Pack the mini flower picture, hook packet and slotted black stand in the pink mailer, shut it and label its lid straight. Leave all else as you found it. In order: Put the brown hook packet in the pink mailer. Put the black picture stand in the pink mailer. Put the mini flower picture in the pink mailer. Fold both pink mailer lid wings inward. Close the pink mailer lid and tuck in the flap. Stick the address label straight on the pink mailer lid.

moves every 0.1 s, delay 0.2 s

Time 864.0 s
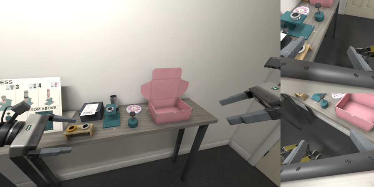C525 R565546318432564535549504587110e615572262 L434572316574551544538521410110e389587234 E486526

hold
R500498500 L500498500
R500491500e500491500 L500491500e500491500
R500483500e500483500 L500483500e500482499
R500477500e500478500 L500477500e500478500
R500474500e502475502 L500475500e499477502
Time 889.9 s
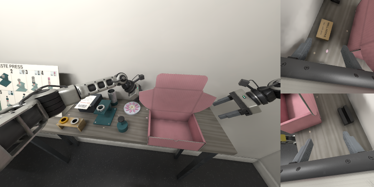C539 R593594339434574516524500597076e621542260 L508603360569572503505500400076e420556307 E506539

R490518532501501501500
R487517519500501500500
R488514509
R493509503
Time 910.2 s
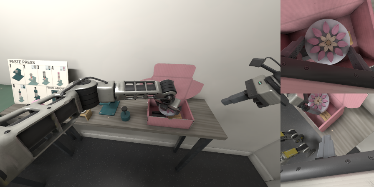C539 R581568324456584532558500581000e627533238 L536606347525590535581500441108e452550312 E506539

L500511500500500500510
hold
hold
hold
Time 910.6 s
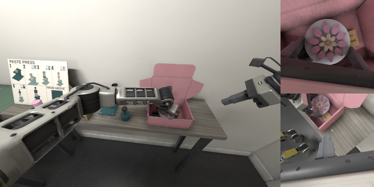C539 R581568324456584532558500581000e627533238 L536614347526590535581500441110e452554311 E506539

R499499501 L499499500
R495493505500499500500 L500489500
R489486511500498500500 L500477500
R483478518500497501500 L500466500
R478471523501497501500 L499460500500501500493
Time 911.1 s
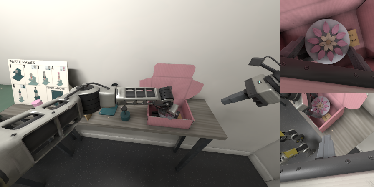C539 R580567325455584532558500581000e627533240 L536612347525590535581500441110e452553311 E506539

R476467525501496501500 L494456501501505499500
R474466526501496501500 L489456500501510497485
R472468528501495502500 L484459500501514496500
R472471530501495502500 L482463501502517496489
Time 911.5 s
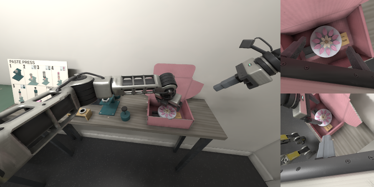C539 R571555334453583530554500584000e623532254 L534595347527590535579500439103e448544313 E506539

R470476531501495501500 L481465501502518496500
R468481533501495501500 L480465500501517495489
R467487535501495502500 L480466500501517495500
R466494535502495502500 L480465500502518496488
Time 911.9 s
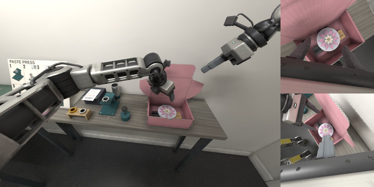C539 R558543347449581527547501588000e614527272 L527577347541586529562498422080e435538314 E506539

R468498534502495501500 L480465499502518496500
R471499531501495501500 L480465499502518496489
R477500524501496501500 L480465500502518495500
R485501517501498501500 L480467501502518495490
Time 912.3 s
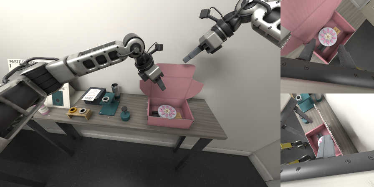C539 R543539362445580523540501592000e599524288 L518562346553582519539496408057e423535312 E506539

R493501509501499501500 L480474505502518496500
L482484512502517496496
L486505523501514496500
R501500500 L490525533501512497500
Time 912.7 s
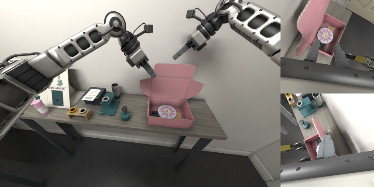C539 R536539369442579521535500594000e589523294 L508547348563577504509498400032e417534310 E506539

L495535535501509498500
L498536532501505499500
L499529524501503500500
L499519516501502500500
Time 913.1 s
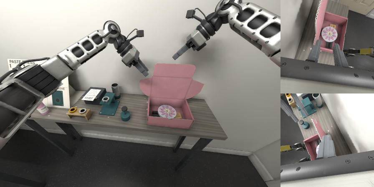C539 R536539369442579522535500594000e589523294 L504555360567574495493499400032e422538311 E506539

L499510509
hold
hold
hold
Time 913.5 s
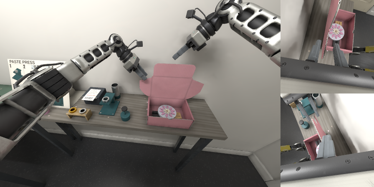C539 R536539369442579522535500594000e589523294 L503564367567574492489499401032e428540313 E506539

L500500500
L501501500
R500503500 L505506500
R500506499 L511511499
R500509499 L515516498
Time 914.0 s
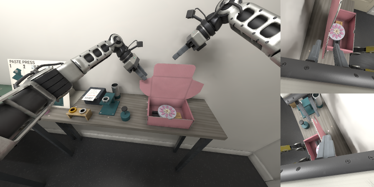C539 R536539369442579522535500594000e589523294 L503565367567574493490500401032e428541313 E506539

R500510499 L517519498
R500509500 L517520498
R500509500 L517518498
R500510499e505503496 L514515499
